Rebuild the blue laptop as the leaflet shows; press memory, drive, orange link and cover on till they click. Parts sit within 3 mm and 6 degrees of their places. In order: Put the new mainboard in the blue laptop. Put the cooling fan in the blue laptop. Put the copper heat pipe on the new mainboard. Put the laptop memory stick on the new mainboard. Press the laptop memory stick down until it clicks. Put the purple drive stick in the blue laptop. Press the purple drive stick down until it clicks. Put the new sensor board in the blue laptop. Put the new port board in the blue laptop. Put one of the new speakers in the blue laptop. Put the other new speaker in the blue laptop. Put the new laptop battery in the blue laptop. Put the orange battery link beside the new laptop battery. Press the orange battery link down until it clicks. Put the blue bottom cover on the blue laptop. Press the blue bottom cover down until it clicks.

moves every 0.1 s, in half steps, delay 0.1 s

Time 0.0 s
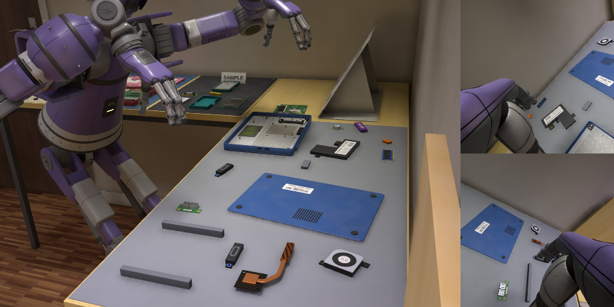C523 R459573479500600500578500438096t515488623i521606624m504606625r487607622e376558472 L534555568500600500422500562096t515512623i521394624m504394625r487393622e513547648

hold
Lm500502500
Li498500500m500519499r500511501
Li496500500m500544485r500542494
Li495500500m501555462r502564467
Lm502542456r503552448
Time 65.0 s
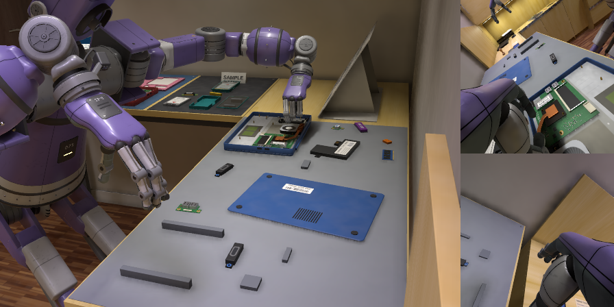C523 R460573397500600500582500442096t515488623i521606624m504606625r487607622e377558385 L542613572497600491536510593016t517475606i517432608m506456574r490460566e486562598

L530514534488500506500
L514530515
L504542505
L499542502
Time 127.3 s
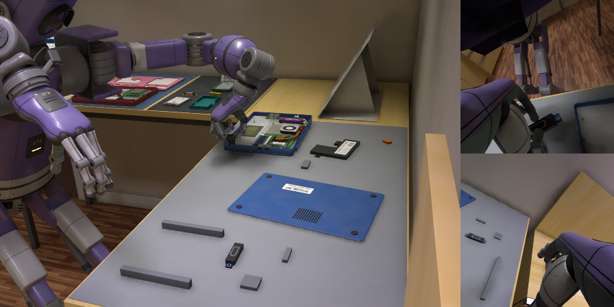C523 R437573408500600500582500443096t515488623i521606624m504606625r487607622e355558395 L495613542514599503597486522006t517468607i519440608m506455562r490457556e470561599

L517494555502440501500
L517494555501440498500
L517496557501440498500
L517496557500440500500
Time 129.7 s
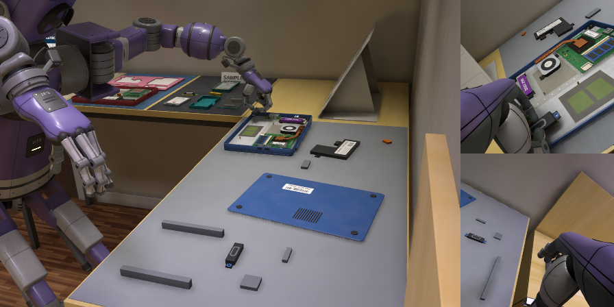C523 R437573408500600500582500443096t515488623i521606624m504606625r487607622e355558395 L516619614485599501407485532006t519468607i518440608m506455562r490457556e430553628

L502510504
hold
hold
L498500499500504500500
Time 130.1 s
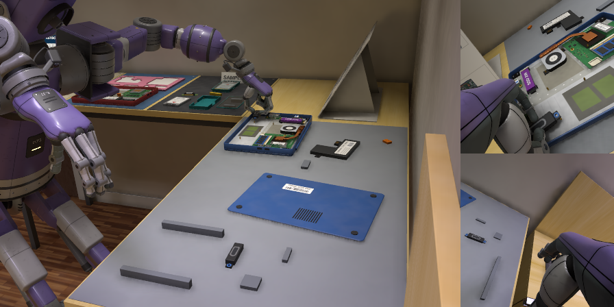C523 R437573408500600500582500443096t515488623i521606624m504606625r487607622e355558395 L516621614485599502406485530006t519468607i518440608m506455562r490457556e430552628

L500504497502512497500
L501506496505520494500
L501508496
L501510498501506498500
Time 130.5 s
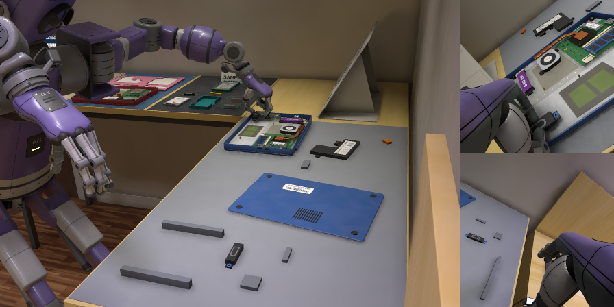C523 R437573408500600500582500443096t515488623i521606624m504606625r487607622e355558395 L516622614488599505409487538006t519468607i518440608m506455562r490457556e430553628

L500508500
L500508500
L500506500
L500506500
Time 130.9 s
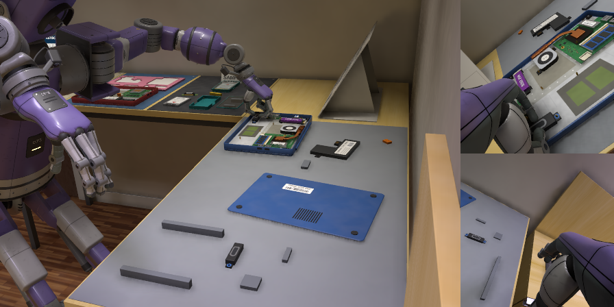C523 R437573408500600500582500443096t515488623i521606624m504606625r487607622e355558395 L517624613489599505409487539006t519468607i518440608m506455562r490457556e430553628

L499506502
hold
L500502500t499490494
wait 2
L499504502t499495498i501505498
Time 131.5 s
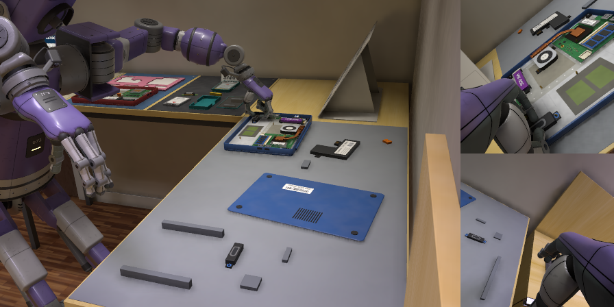C523 R437573408500600500582500443096t515488623i521606624m504606625r487607622e355558395 L517624613488599505409487539006t519468607i518440608m506455562r490457556e430553628

Lt501500500i500501500
Lt500501500i500499500
Lt500502500i500498500
L500500500t500503500i500497500
